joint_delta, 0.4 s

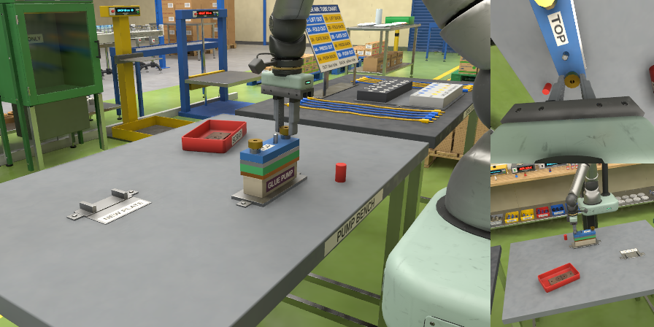R joints 8 36 -25 103 20 46 57, 499 -239 124, 0 0 -100, 98 -18 0, 28. Torso joints 582. Base. Camera 6 637 383, 54 -78 -32, -83 -56 -1

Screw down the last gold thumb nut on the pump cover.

R453515438499551513720472 B500500500
